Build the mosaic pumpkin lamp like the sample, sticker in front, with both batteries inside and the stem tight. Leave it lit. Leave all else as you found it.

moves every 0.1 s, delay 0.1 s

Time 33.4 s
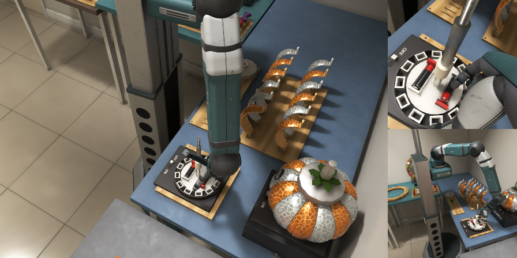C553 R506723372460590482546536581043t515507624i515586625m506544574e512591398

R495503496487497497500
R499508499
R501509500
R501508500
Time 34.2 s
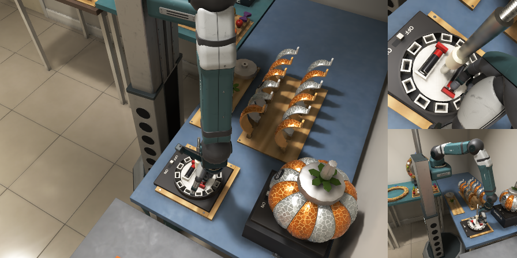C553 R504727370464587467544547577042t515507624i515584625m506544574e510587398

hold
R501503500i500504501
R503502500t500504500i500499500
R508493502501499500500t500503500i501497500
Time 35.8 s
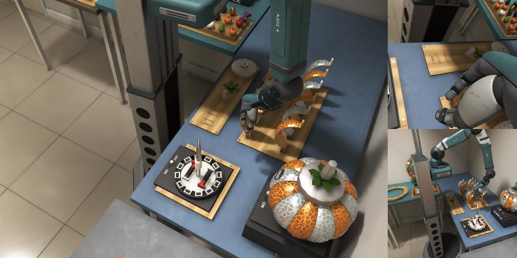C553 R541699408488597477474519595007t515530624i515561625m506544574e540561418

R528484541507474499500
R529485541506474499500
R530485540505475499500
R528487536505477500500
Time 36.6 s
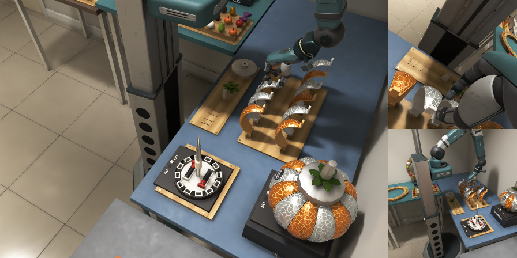C553 R565690439500599488421508561007t515531625i515563626m506544574e561553447

hold
hold
R500500499
R500502499
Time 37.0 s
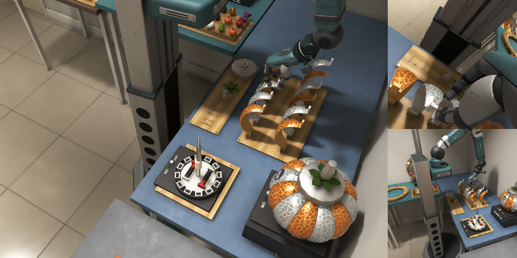C553 R565692439501599488421508560007t515531625i515563626m506544574e562555447

R500508497500501500500
R499514495500502501500
R499516496
R499515498
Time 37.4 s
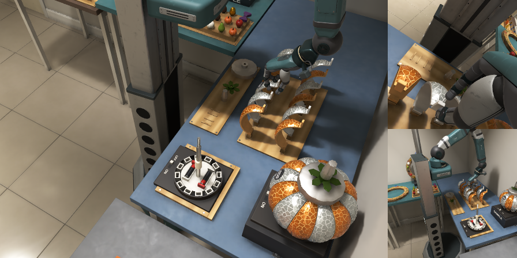C553 R564696438500599489422507562007t515531625i515563626m506544574e563558445

R499509499
R499503500
hold
R500500500500500500500t500505500i501495500
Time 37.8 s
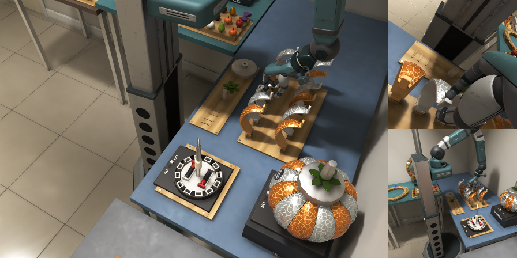C553 R564699438500599489422507562007t515531625i515563626m506544574e565561443

hold
Rt500505500i501494500
Rt500505500i501494500
Rt499505500i500495500
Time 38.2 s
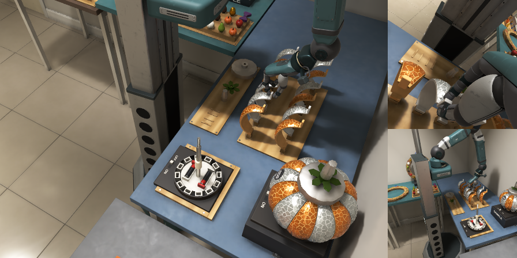C553 R564699438500599489422507562000t515536625i516557626m506544574e565561443

Rt500505500i501494500
Rt500504498i500496498
Rt501508497i501492497m500500498
Rt502511495i502489495m500500497
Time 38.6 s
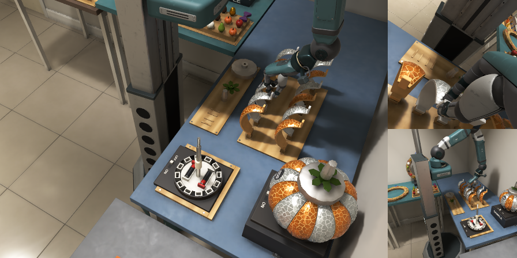C553 R564699438500599489422507562000t515537625i516555626m506544574e565561443

hold
Rt501511496i502489496m500500497
Rm500500497
Rm500500497
R500498500
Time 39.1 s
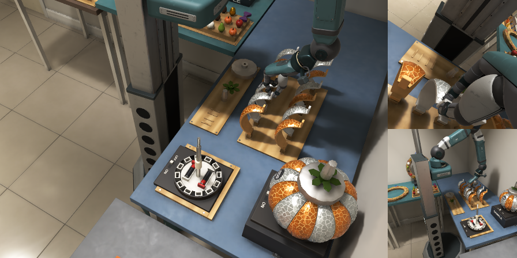C553 R564699438500599489422507562000t515538624i517554625m506544570e565562443

R501493500m500500497
R501488500
R497488501
R494490503t502511497m500500497
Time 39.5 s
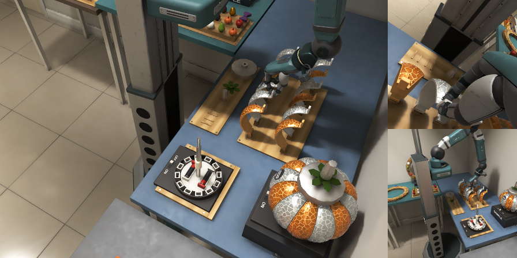C553 R565696437500599489422507562000t515538624i517554626m506544567e564559444

R493491504
R492491505
R487490508503500505500m500501498
R479489512506500509500
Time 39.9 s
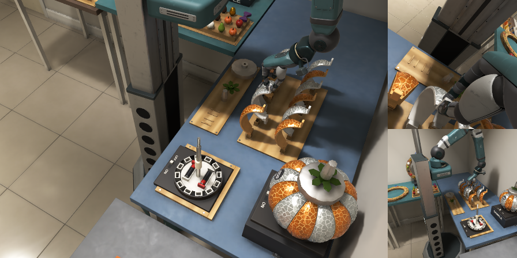C553 R562692439501599489422508562000t516539624i516555626m506544564e561555445

R469492511506503510500
R460497506505508509500
R455499494500515502500
R453499481494523495500
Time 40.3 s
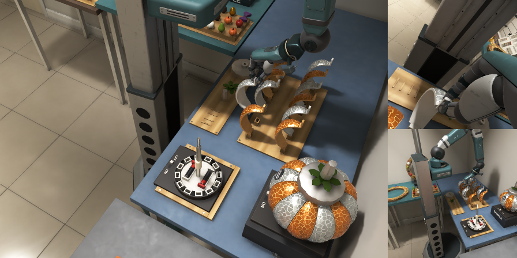C553 R548689444487599497425492566000t516539624i516555626m506545563e559554442

R452496472488529491500
R453493468484533491500
R455491469484534494500
R457491471486533497500
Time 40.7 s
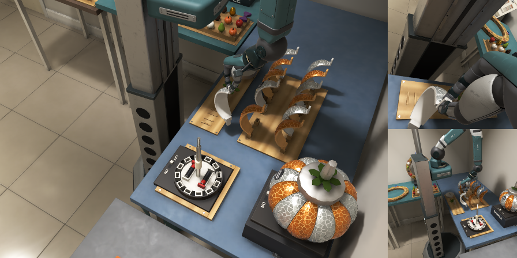C553 R527688432495599486459511591000t516539624i516555626m506545563e536546429

R463494473488529499500
R471498476490523500500
R483503481493515501500
R493506486496509501500
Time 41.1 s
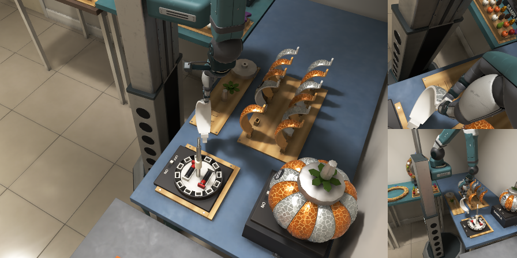C553 R509685420489595471502529596000t516539624i516555626m506545563e514541425

R500505492
R503503496
hold
hold
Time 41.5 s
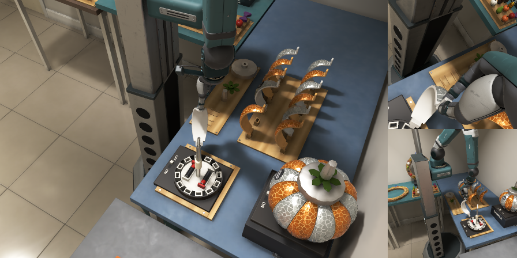C553 R507687415486594469509532594000t516539624i516555626m506545563e512543422

hold
hold
R498501499500499499500
R496503496
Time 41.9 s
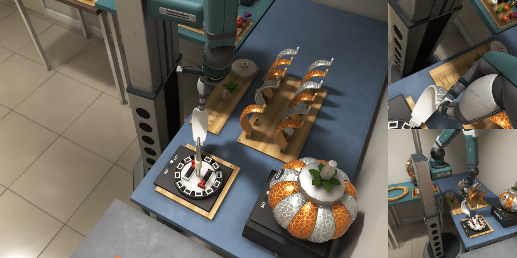C553 R507687415486594469509532594000t516539624i516555626m506545563e512543422

R493506494501498498500
R493509493502497498500
R494508494
R496506496501499499500
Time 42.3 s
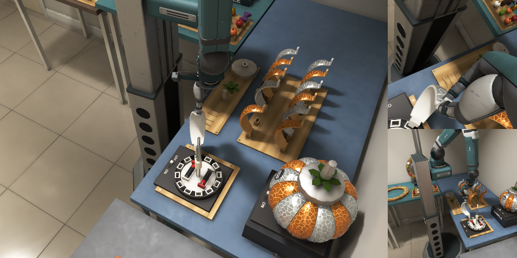C553 R504690413490595470507531595000t516539624i516555626m506545563e509545419

R499503498
Rt500509497i502488495
hold
R500500500
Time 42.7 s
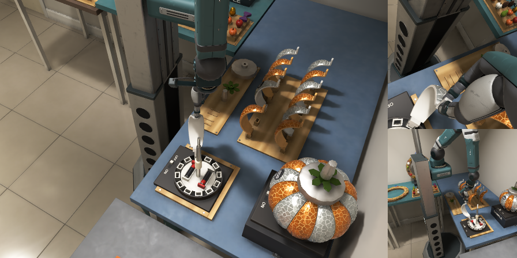C553 R503692412491595471506530595000t516539624i517555626m506545563e508547418

hold
R500502500500499500500
R501505500
R501507500
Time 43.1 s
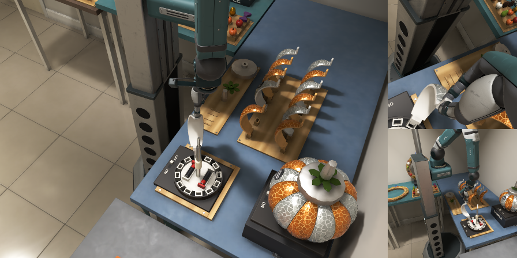C553 R503692412491595471506530595000t515539624i517555625m506545563e508548417

R501506500
R500505499
hold
hold
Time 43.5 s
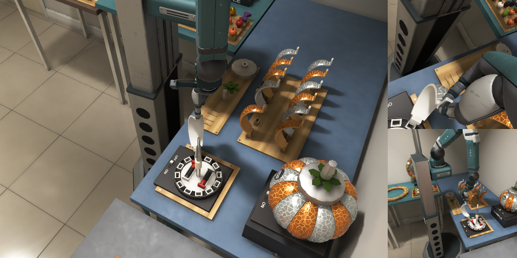C553 R504694413491595471505530595000t515538624i517554625m506545563e509549416

R500500499
R500496500
R500495500
R500494499t502511497i501490497
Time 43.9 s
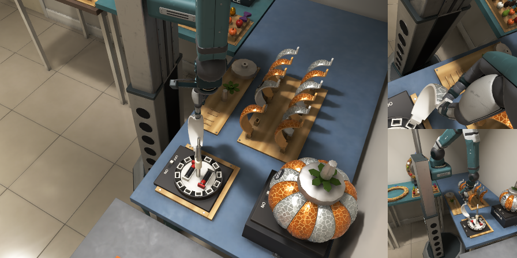C553 R504693412491595471505530595000t515538624i517554625m506545563e509548417

R501496498
R501499497
hold
hold
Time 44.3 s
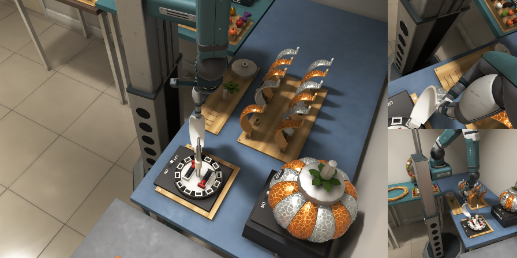C553 R504692412491595471505530595000t515538625i516555626m506545563e509547418

hold
R499501501
R499503502
R498504502
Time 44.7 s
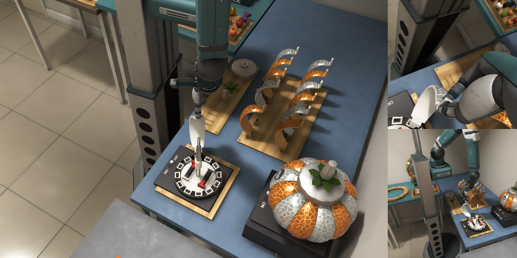C553 R504692412491595471505530595000t515538625i516554626m506545563e509547418

R498504502
R499505502
R500506501
R500504500
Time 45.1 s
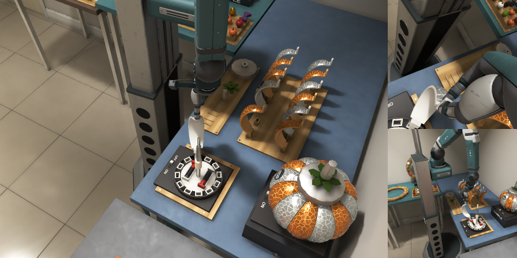C553 R503694412491595471505530595000t515538625i516554626m506545563e508549416

hold
hold
R500500500
R500500498
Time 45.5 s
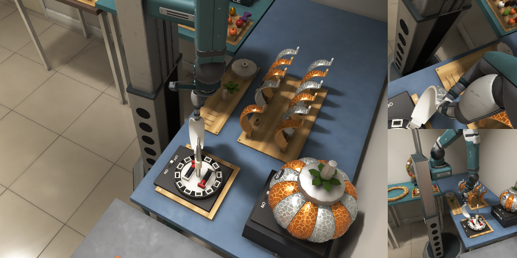C553 R503695412491595471505530595000t515538625i516554626m506545563e508550415

R501500491
R502500484
R502500481500500500500
R501501480
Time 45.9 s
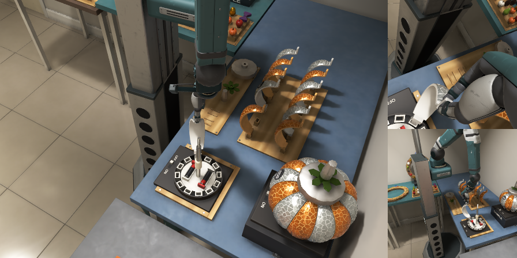C553 R504695409491595471505530595000t515538625i516554626m506545563e508550415

R501502482
R501503484
R501504486
R501505489
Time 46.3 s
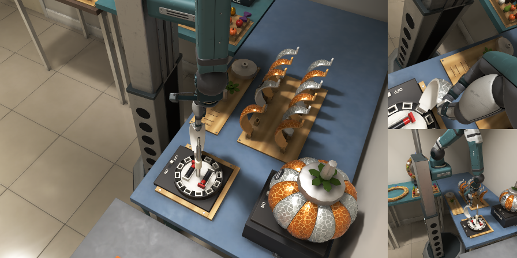C553 R504695401491595471506530595000t515537625i516553625m506545563e508552414

R501506490
R501508491
R501509493
R500509494t502514495i501494497
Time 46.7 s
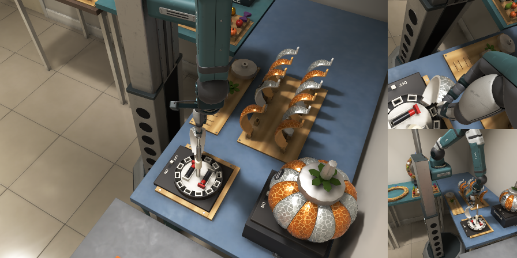C553 R504696396491595471506530595000t515536625i517552625m506545563e508554412

hold
R500502499
hold
hold
